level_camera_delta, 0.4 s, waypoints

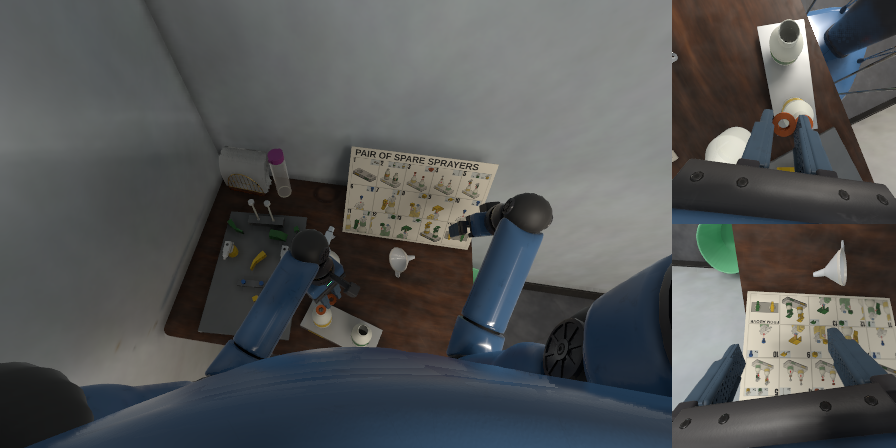R 341 712 366, -1 94 34, -100 2 -9, 94. L -14 802 220, 17 97 -18, -71 -1 -70, 26. Base. Camera 990, 0 88 47, 100 0 0

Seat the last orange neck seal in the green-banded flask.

R500500500 L570502440500438498494 B500500500
